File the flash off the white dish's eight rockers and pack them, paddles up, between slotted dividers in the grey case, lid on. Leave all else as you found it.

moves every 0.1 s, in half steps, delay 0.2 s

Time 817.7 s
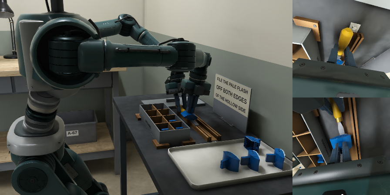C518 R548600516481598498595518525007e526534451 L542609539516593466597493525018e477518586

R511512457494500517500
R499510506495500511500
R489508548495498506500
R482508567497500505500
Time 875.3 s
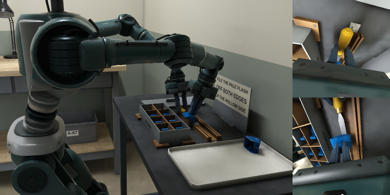C518 R550600508469595496591531526007e527528449 L542609539516593466597493525018e477519586

R503502499498500499500
hold
hold
R499490502500498500500
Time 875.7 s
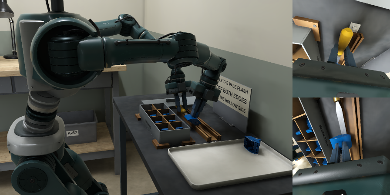C518 R551600505469595496592531525007e527528448 L542609539516593466597493525018e477518586

R494478504501494498500
R482466510503480493500
R468462516505466489500
R451464526507448485500
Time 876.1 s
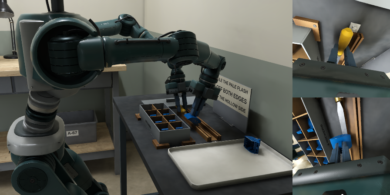C518 R550597506471596496591529529007e527524446 L542609539516593466597493525018e477518586

R437470532511434481500
R426482536515424481500
R421492538520420481500
R420498540521418483500e494476504
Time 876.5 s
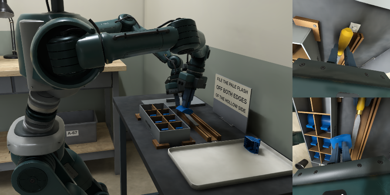C518 R538590511485599493575516564007e526516446 L542609539516593466597493525018e477518586

R420500540524416487500e495480502
R422502541527418490500
R425502538528422493500
R436504534524432496500
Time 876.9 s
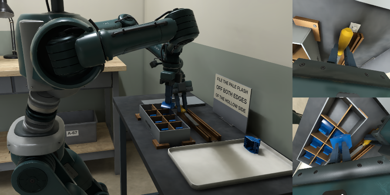C518 R522590519499600503526497597007e526512446 L542609539516593466597493525018e477519586

R450506528518446499500
R465508519511464501500
R480508510506480501500
R491504505504492500500 L499508502
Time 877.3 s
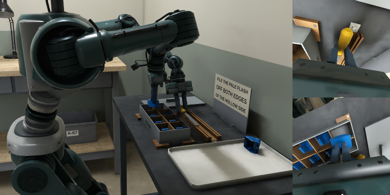C518 R509591526496598517480482596007e526515447 L542609539516593466597493525018e477519586

R499502502
R503500499500500500500
hold
R502502501
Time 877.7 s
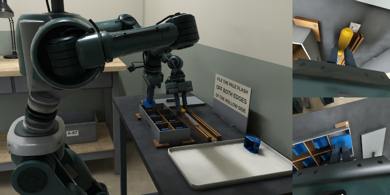C518 R507592527496598519474480595007e526515447 L542609539516593466597493525018e476518587

R499506502 L500510500
R496514500
R494526499
R496538500
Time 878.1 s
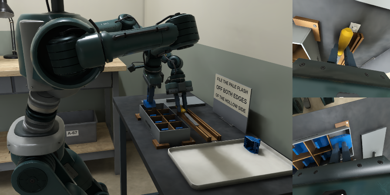C518 R507592527495598519474480595007e526516447 L542609539516593466597493525018e477519586

R497546501
R499548502 L499508502
R500544500
R500534500
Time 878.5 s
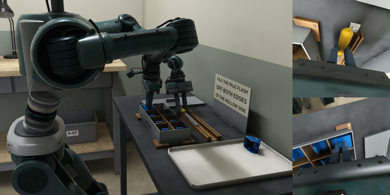C518 R506600527496598519474481595007e526521449 L542609539516593466597493525018e476518586

R500522500
R500512500
hold
R502502501
